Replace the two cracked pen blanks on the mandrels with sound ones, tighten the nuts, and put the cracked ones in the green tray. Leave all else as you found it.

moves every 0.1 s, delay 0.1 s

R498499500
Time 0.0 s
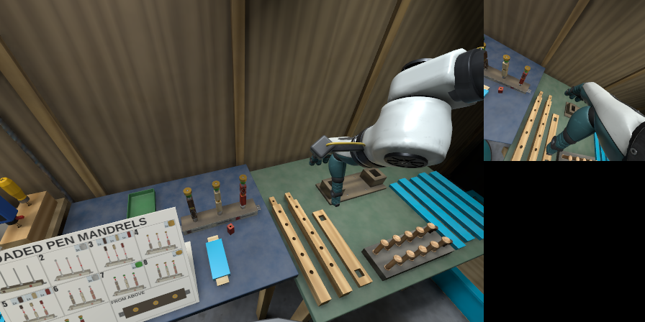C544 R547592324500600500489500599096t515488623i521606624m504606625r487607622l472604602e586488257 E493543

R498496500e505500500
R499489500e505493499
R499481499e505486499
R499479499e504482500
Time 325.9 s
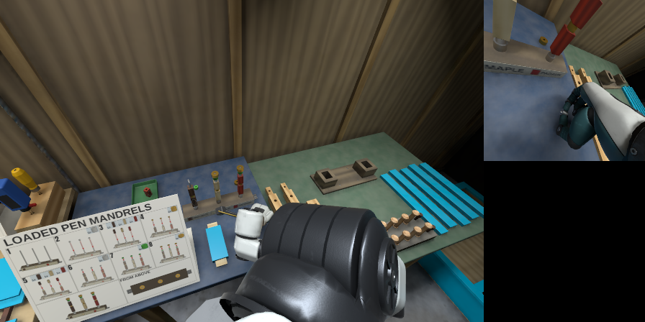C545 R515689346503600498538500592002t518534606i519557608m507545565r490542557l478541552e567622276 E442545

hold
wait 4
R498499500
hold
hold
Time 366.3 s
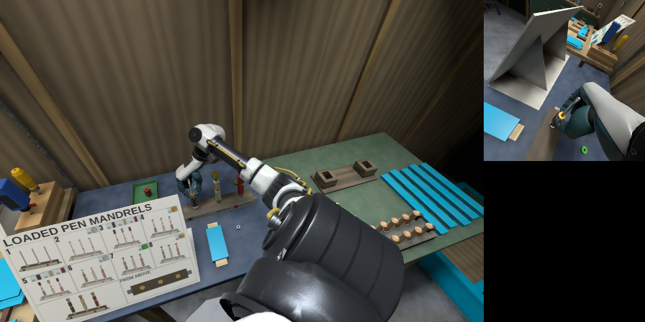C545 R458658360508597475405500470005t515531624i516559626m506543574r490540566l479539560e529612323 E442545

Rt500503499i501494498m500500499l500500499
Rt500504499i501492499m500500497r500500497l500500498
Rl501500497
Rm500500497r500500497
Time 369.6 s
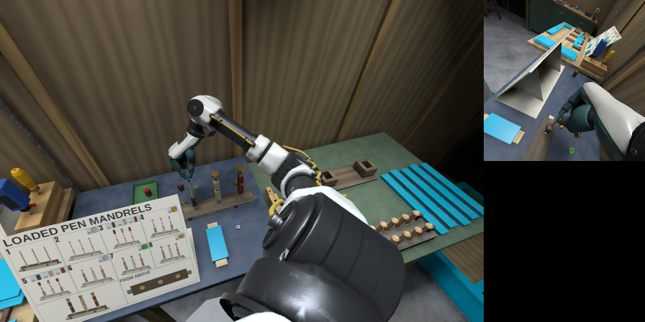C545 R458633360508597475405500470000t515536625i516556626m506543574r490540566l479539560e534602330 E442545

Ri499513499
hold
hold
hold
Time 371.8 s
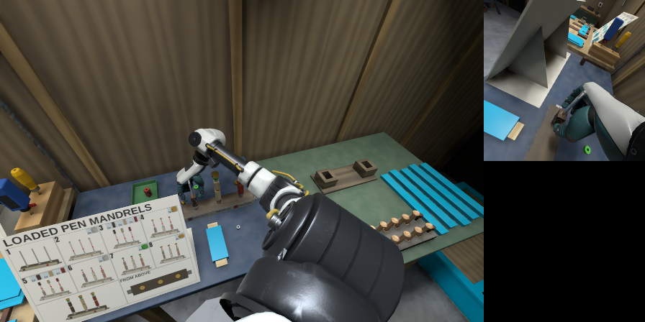C545 R458663360508597475405500470021t515521625i515572626m506543574r490540566l479539560e527614321 E442545

Rt500507500i500494500
Rt500506500i500494500
Rt500505500i500494500
Rt500506500i501494500
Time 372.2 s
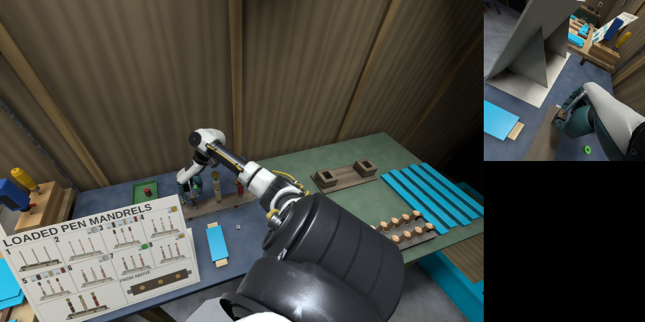C545 R458663360508597475405500470007t515531625i515563626m506543574r490540566l479539560e527614321 E442545

Rt500502499i500497499
Rt500506498i501494498m500500499r500500499
Rt500510497i501490497m500500497r500500497l501501498
Rt501512497i502489497
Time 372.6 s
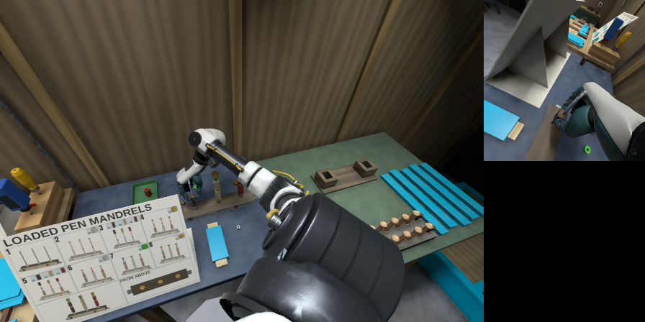C545 R458663360508597475405500470006t515531625i516562626m506544574r490540566l479539559e527614321 E442545

Rm500500497r500500497l501500497
Rm500500497r500500497l500500497
Rm500500497r500500497
Rm500500497r500500497l500500498
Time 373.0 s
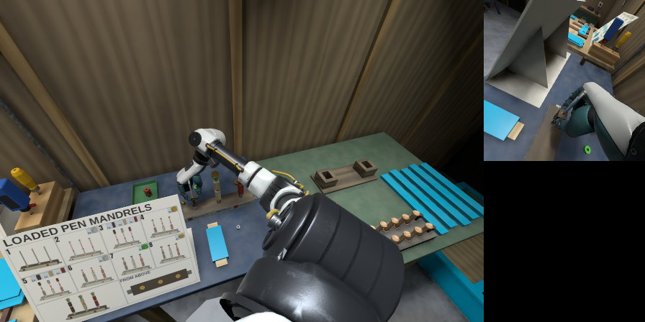C545 R458663360508597475405500470005t515532625i516561626m506544569r490540561l479539555e527614321 E442545

Rm500500497r500500497l500501498
hold
R500490499m500500497r500501498l500501498
R500481499
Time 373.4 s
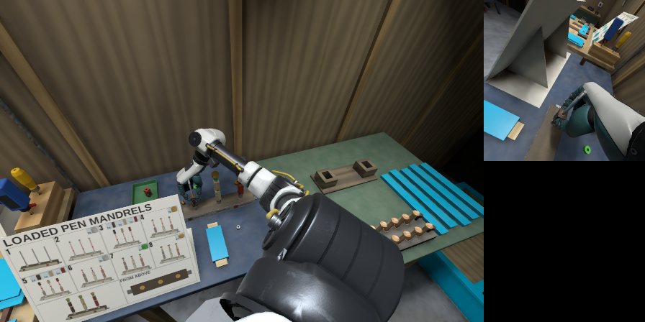C545 R458662360508597475405500470005t515532625i516561626m506544566r491540558l479540553e528613321 E442545

R500473499
R500470498t502511497m500501498r499501499l500501499
R500469498
R500469499
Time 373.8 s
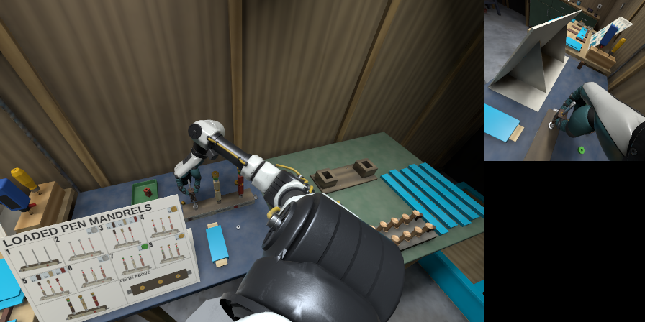C545 R458653360508597476405500470006t515532625i516561626m506545564r490541557l478541552e530611324 E442545

R500470499r500501499
R500469499
R500469499
R500469499
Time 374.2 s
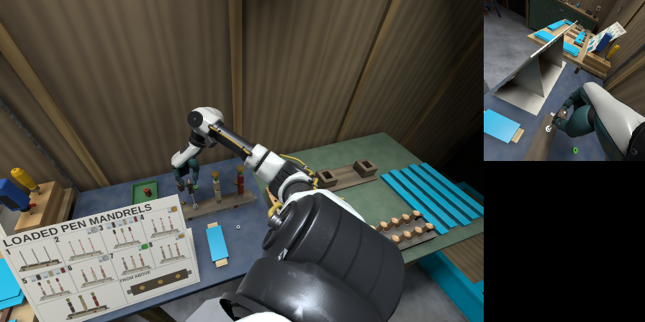C545 R458641360508597476405500470006t515532625i516561626m506545563r490542556l478542551e533606327 E442545

R500470498
R500470498
R500471499
R500473499
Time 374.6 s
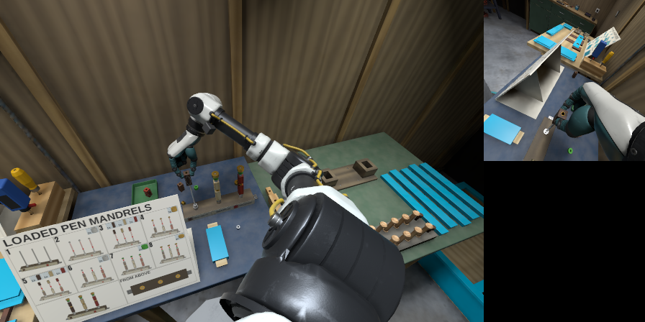C545 R458630360508597476405500470006t515532625i516561626m506545563r490542556l478542551e535601330 E442545

R500483499
R500492499
hold
hold
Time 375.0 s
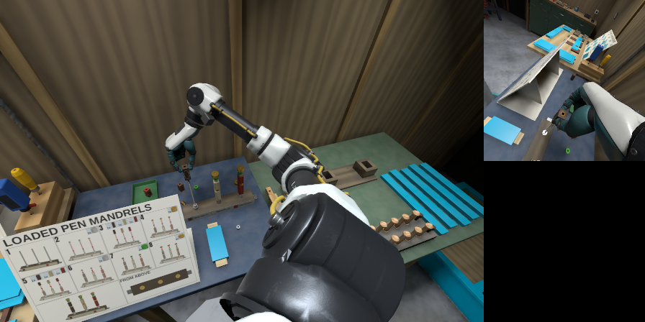C545 R458624360508597475405500470006t515532625i516561626m506545563r490542556l478542551e535598332 E442545

hold
hold
hold
R499499498
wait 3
R500491499t503512497i501490497
R500484499
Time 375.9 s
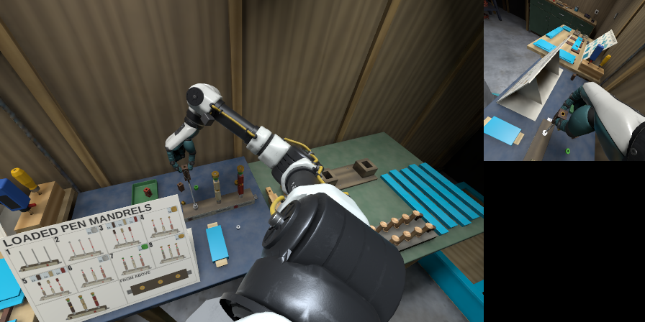C545 R458625360508597475405500470006t515532625i516561626m506545563r490542556l478542551e535599332 E442545

R500479499
R500481498
R500487499t500511497
R500494499
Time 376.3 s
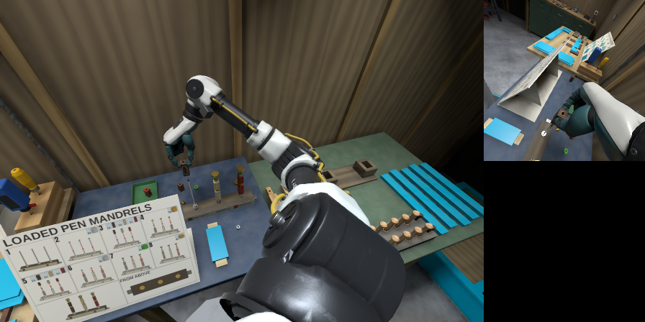C545 R458618360508597476405500470006t517532625i516561626m506545563r490542556l478542551e535596334 E442545

hold
hold
B501501505
R500498498 B502502517
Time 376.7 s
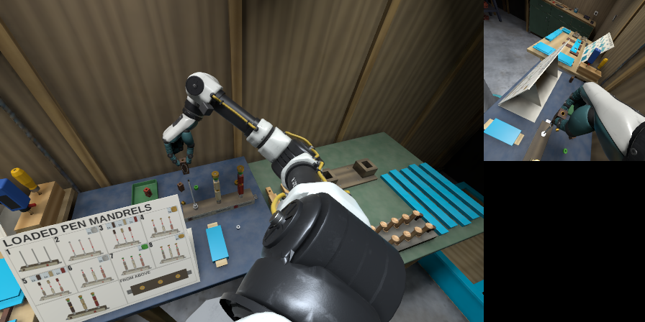C545 R458617360508597475405500470006t517532625i516561626m506545563r490542556l478542551e535595334 E442545

B504504535
B507506551
B509508563
B509508566
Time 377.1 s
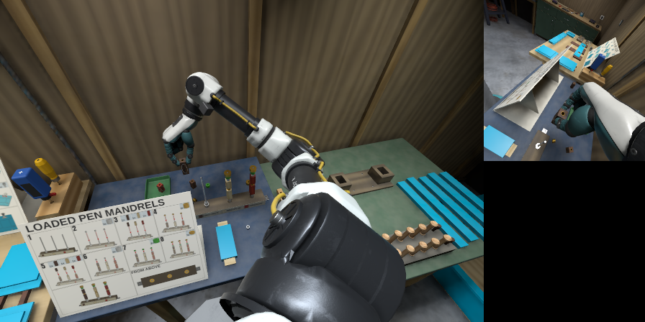C545 R457617360507597475405500470006t517532625i516561626m506545563r490542556l478542551e533595334 E442545

B508508563
B507507553
B505505538
B502502519
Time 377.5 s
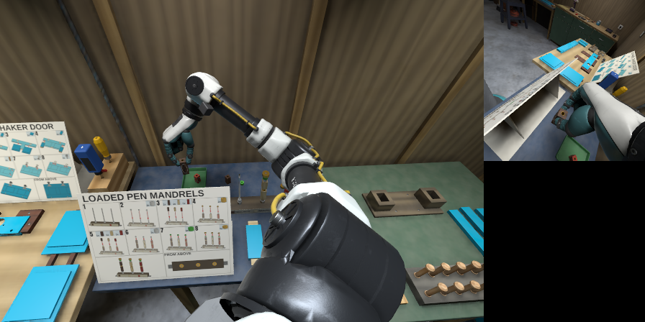C545 R458617360508597475405500470006t517532625i516561626m506545563r490542556l478542551e536595334 E442545

Rt499511497
hold
hold
hold
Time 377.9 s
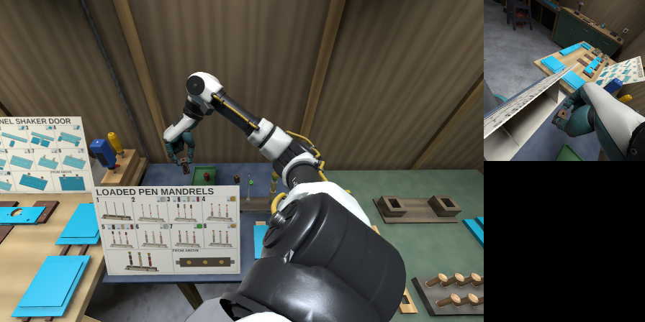C545 R458617360508597475405500470006t516532625i516561626m506545563r490542556l478542551e535595334 E442545

hold
hold
R500498499e501501502
R501497499e501503503
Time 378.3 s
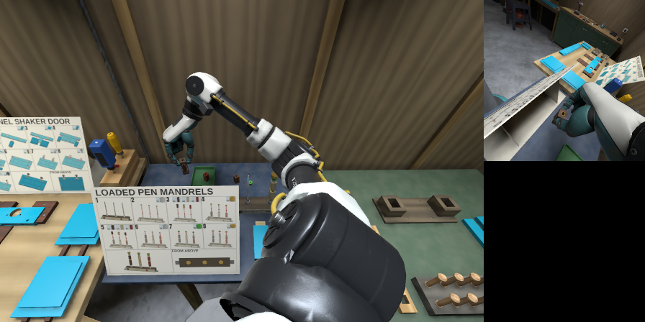C545 R458617360508597475405500470006t515532625i516561626m506545563r490542556l478542551e535595334 E442545

Re500507504
Re500509505
Re499511506
Re499511506
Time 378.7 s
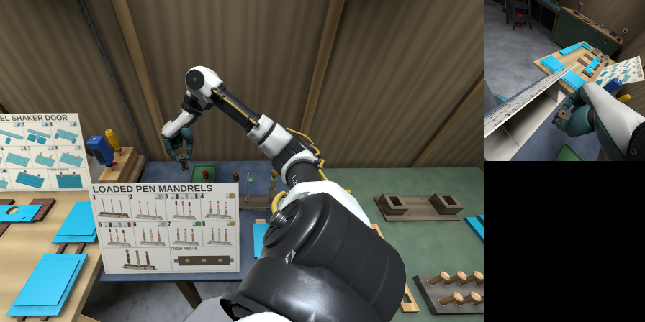C545 R458613360508597475405500470006t515532625i516561626m506545563r490542556l478542551e535593335 E442545

R500497499e499510505
R500498499e499508504
Re499506503
hold
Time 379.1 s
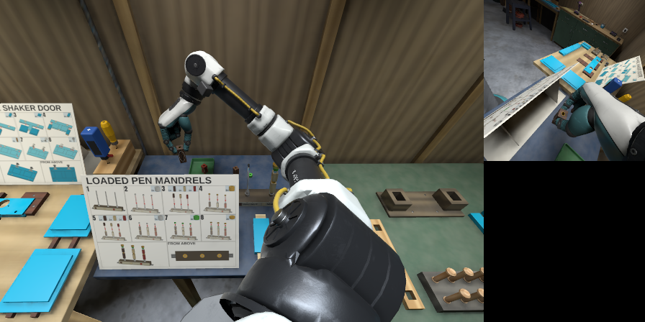C546 R459605359508597475405500470006t515532625i516561626m506545563r490542556l478542551e535590337 E442545

hold
hold
hold
R500500498
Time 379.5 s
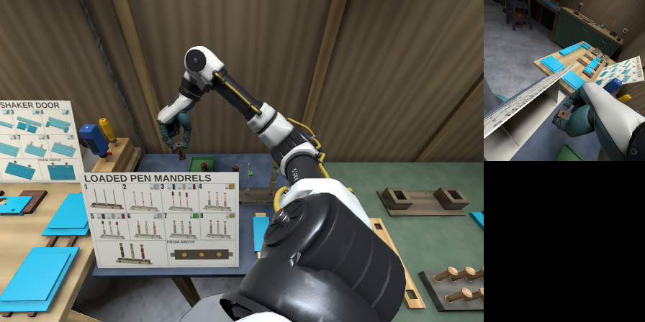C546 R459603359508597475405500470006t515532625i516561626m506545563r490542556l478542551e535589337 E442545

hold
E497500
Rt502511497 E479495
E452488
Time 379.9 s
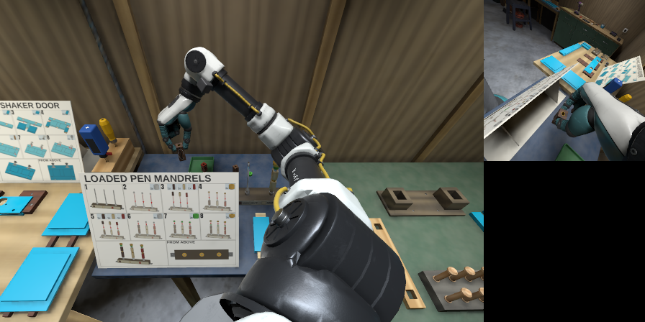C546 R459604359508597475405500470006t515532625i516561626m506545563r490542556l478542551e535589337 E442545

E427482
E421480
E439485
hold
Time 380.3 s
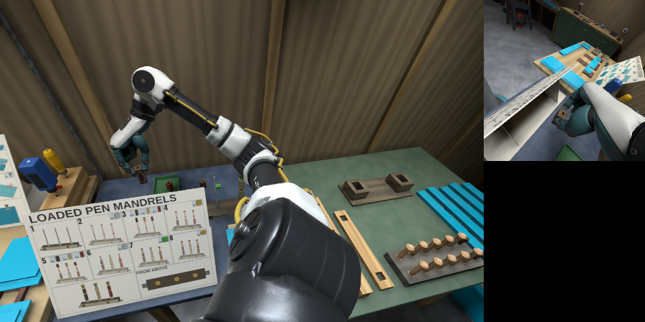C542 R424605342514597478417500445006t516532625i516561626m506545563r490542556l478542551e503591341 E426541

hold
hold
hold
hold
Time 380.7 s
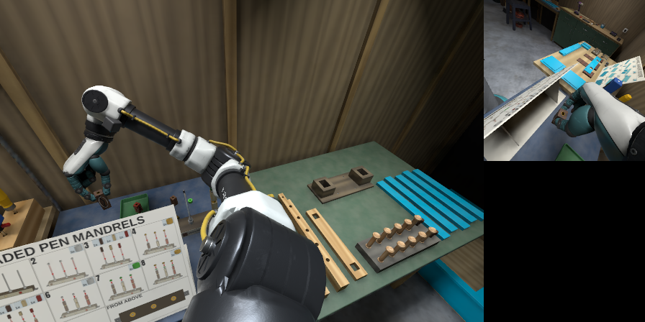C541 R414606335516597480421500438006t516532625i516561626m506545563r490542556l478542551e493592341 E422540

hold
R500509506500503500500
R499522513500506500500
R498536522500510500500
R497544526500512500500
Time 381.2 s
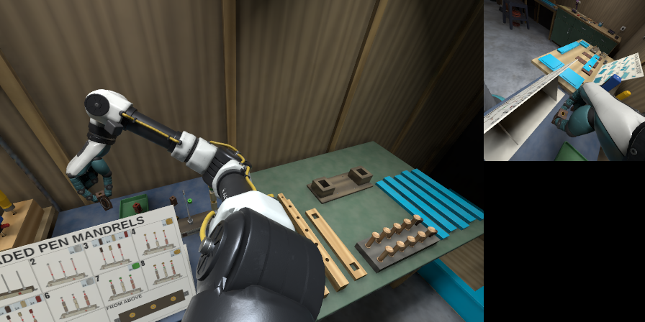C540 R413612339515597479418500442006t516532625i516561626m506545563r490542556l478542551e496593341 E421540

R498548529501513500500
R497549529501513500500
R497549529501514500500
R497549529500514500500
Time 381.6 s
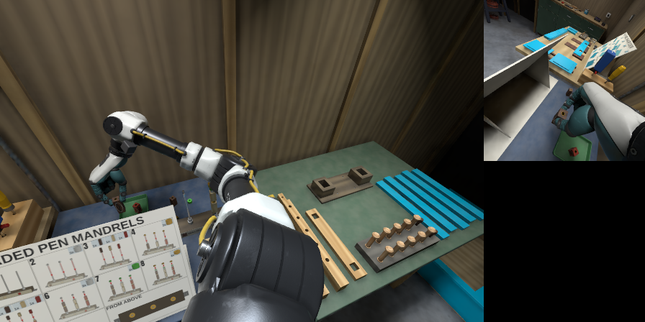C541 R412629349512597477410500456006t516532625i516561626m506545563r490542556l478542551e498597339 E421540

R497548529501513501500
R497547528501513501500
R498541524501512500500
R498530518501509500500
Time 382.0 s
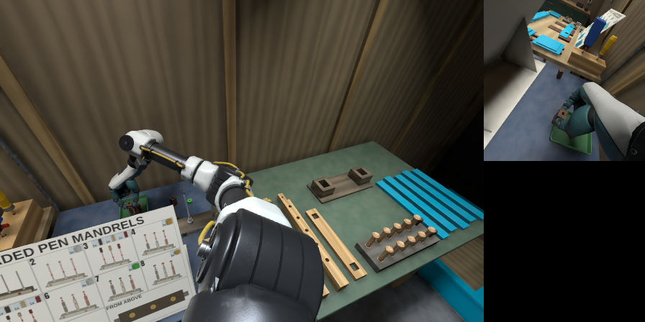C541 R411649361507596474404500473006t516532625i516561626m506545563r490542556l478542551e495603335 E421540

R499516510
Rt500511496i502489496
hold
hold
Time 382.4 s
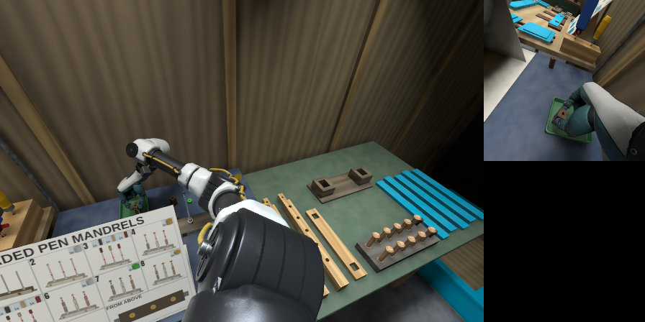C541 R411658366505596474402500481006t516532625i516561626m506545563r490542556l478542551e491605333 E421540

hold
hold
R500494501500504500500
R500490503500508500500
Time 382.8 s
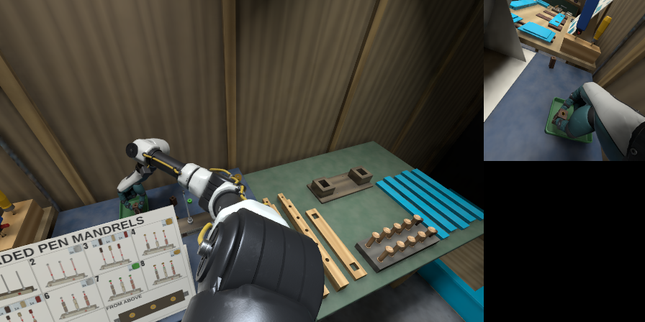C541 R411658366505597475402500481006t515532624i516561625m506545563r490542556l478542551e491605333 E421540

R501495503500512501500
R502505502500513501500
R502515501500510500500
R500519500
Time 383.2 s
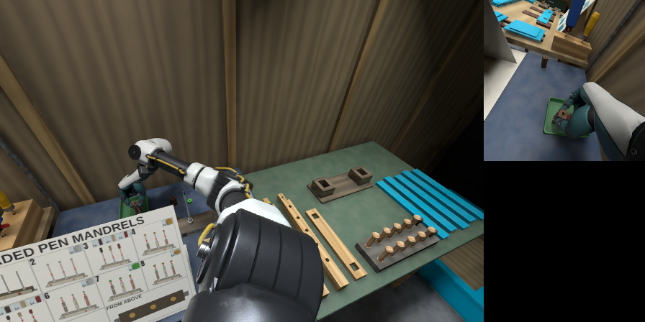C541 R410657368501597474400500494006t515532624i516561625m506545563r490542556l478542551e496605334 E421540

R500518498
R500514498
hold
R500501499
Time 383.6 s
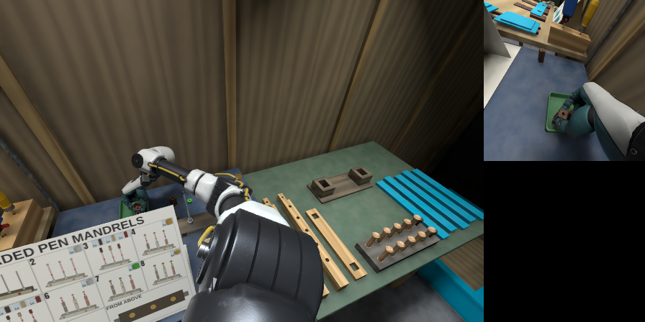C541 R411664368501597474400500498006t515532624i516561625m506545563r490542556l478542551e495608331 E421540

Rt502511497
hold
hold
hold
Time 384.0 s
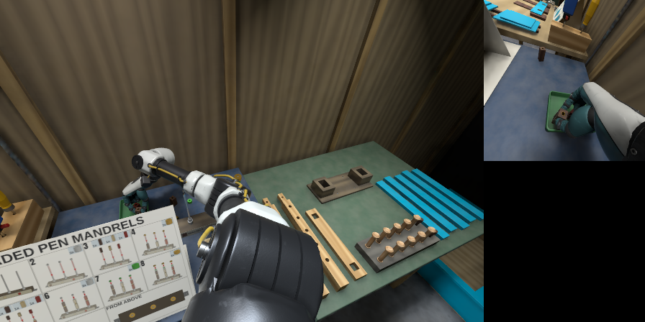C541 R410665368500597474400500498006t516532624i516561625m506545563r490542556l478542551e494608331 E421540

Rt501508498i501492498
Rt500503499i500497499
Rt500499500i500501500
Rt500497500i500503500
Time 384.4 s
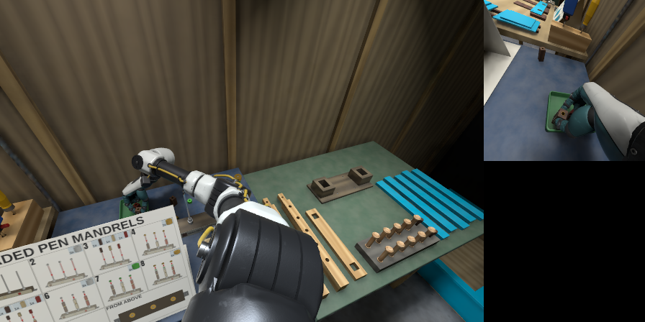C541 R410665368500597474400500498007t516531624i516562625m506545563r490542556l478542551e494608331 E421540

Rt500495500i500505500
Rt500493500i500507500m500498503r500500503l500499501
Ri499505500m500498507r500499504l501498505
Rm500498507r500500505l500499504
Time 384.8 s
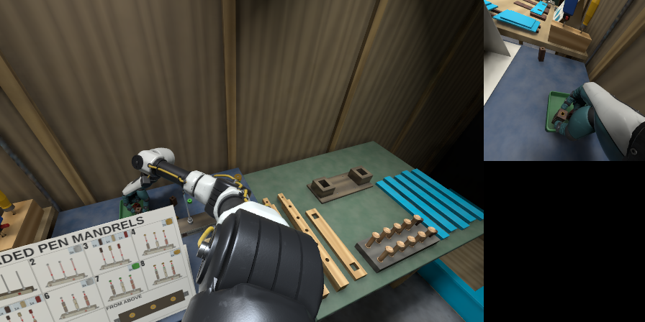C541 R410665368500597474400500498016t516525624i516568626m507543565r490542558l478541552e494608331 E421540

R501496499t499499500m500500506r500500504l500499502
R501489499m500501504r500500503l500500502
R501481499m500501503
R501476498r500500502
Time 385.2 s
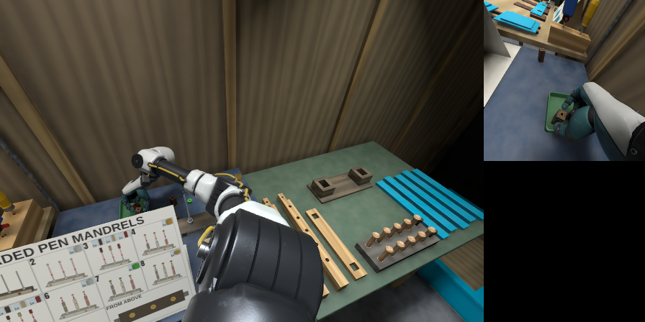C541 R410662368500597474400500498018t515523624i515570626m507543573r490542563l478540557e496607332 E421540

R501477498m500500501l500500502
R501484499
Rr500499501
Rl501500501
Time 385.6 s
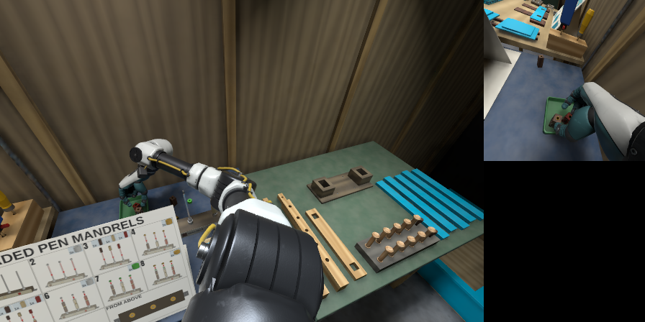C541 R410656368500597474400500498018t515523624i515570626m507543573r490542564l478540558e498605334 E421540

Rr500499501
Rr500499501
Ri500502500
Rt500492502i499511502
Rt500479501i499523501l500499500
Rt500471499i500529498
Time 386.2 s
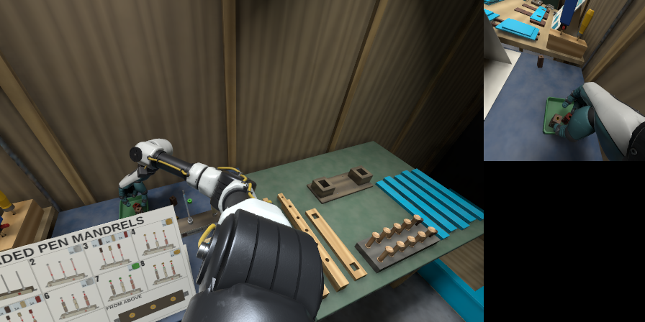C541 R410656368500597474400500498027t515518626i515578627m507543574r490540566l479540559e498605334 E421540

Rt501474497i501523496
hold
Rt500493498
hold
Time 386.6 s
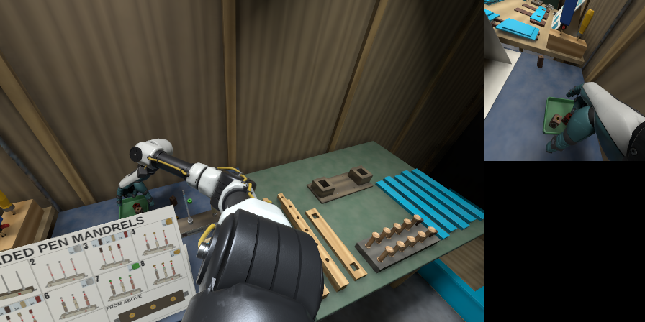C541 R410656368500597474400500498070t515489623i515605624m507543574r490540566l479539559e498605334 E421540

hold
hold
hold
R508500498501494501500t500515502i500483500
R517502497503487502500t500517499i500481497
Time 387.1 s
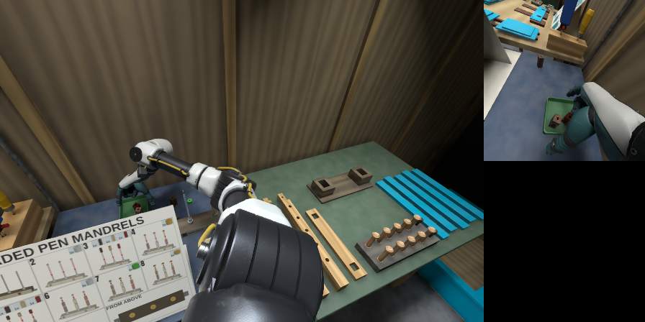C541 R411656368501597474400500496065t515491624i515600624m507543574r490540566l479539559e498605334 E421540

R523503497504482502500t500515496i500484492
R525503497504480502500t500511489i501487484
R525503497504479502500t501511485i501489488
R525504497504479502500t501512488i501490493
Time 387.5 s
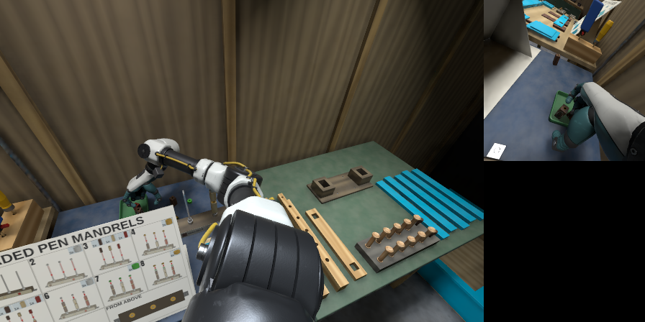C541 R419658367503598480404498473036t515510616i516578611m507543574r490540566l479539559e502602336 E421540

R524504497504480502500t501513493i501491499
R524504497503480501500i501494499
R524504497503480501500t500499499
R523505497504480502500t500500499i501496498m500500499r500500498l500501499
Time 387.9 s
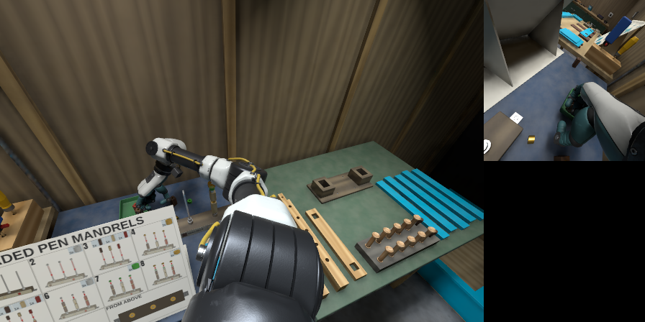C541 R429660367506599486415498448017t517524607i517568608m507543574r490540566l479539559e505600338 E421540

R522506497504480502500i500499500m500500501r500501500l500500501
R521507497504480502500t501502500i500501501r500500501l500500501
R519508497503480502500t500501500i500500501r500500501
R517510497503480502500t500504499i500496499m500500498r500500498l501500498
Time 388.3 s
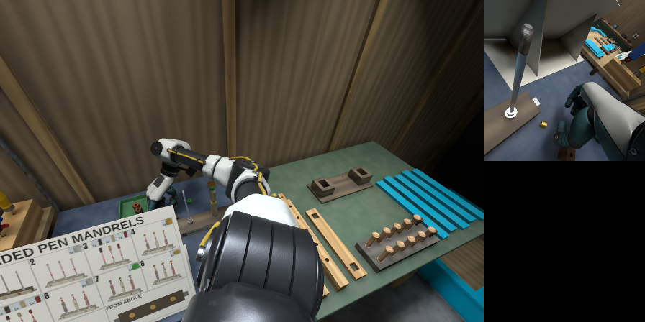C541 R437664366505600493432499426017t517523606i517568608m507543574r490540566l478539560e506599338 E421540

R513513497503480502500t500501500i500499500m500501500r500500499l501500500
R509515497503481503500t500501500i499502500r500500501
R505516498502488502500r500500501l500500501
R502515498i500502500
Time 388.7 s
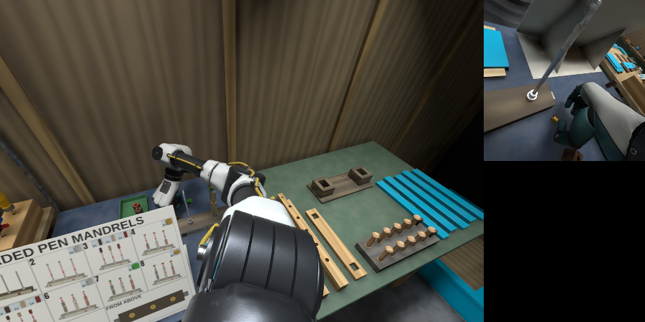C541 R442670366503600498454499411015t517525606i517567608m507544574r490540566l479539560e504602336 E421540

R501510498
hold
hold
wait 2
R501501500499505497500
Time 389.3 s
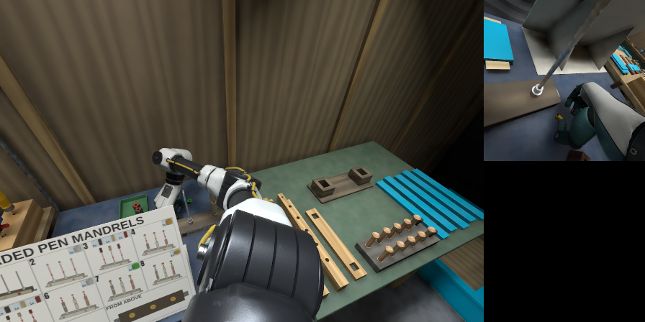C541 R442674366503600498455500410016t517525606i517568608m507544574r490540566l479539560e501605334 E421540

R501505501497510494500
R500508500497510495500
R500509499498506497500
R501509499
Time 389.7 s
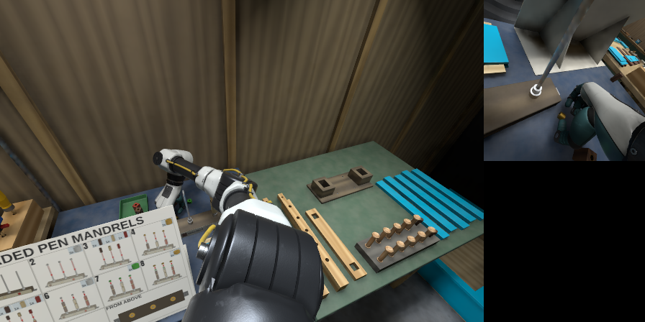C541 R442676366508600495446500416016t517525606i517568608m507544574r490540566l479539560e497606333 E421540

R501508498
R501504498
hold
hold
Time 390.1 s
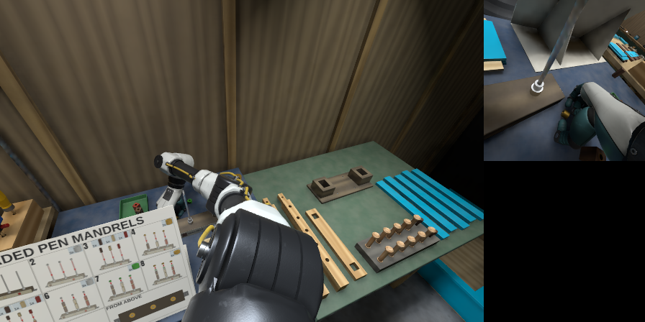C541 R443680366509599494445500416016t517525606i517568608m507544574r490540566l479539560e495607332 E421540

hold
hold
hold
R501497499
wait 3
Rt501504500i501495500
hold
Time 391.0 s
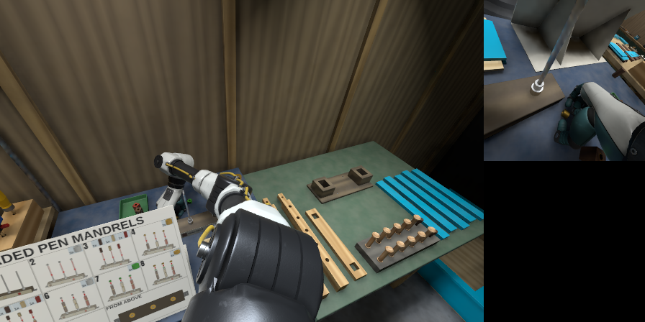C541 R443679366509599494445500416016t517525606i517568608m507544574r490540566l479539560e495607332 E421540

Rt500504500i500495500
Ri500495500
Rt500502500i500495500
Rt500502500i500495500
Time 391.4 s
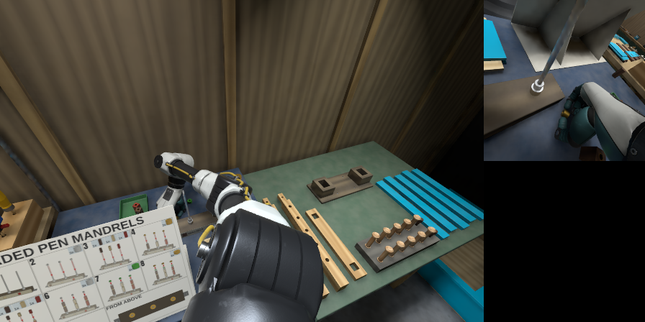C541 R443679366509599494445500416008t517530606i518562608m507544574r490540566l479539560e495607332 E421540

Rt500503500i500495500
Rt500501500i500499500
Rt501501499i501498498m500499499r500500499l500500499
Rt501503498i501497497m500500497r500500497l500500497
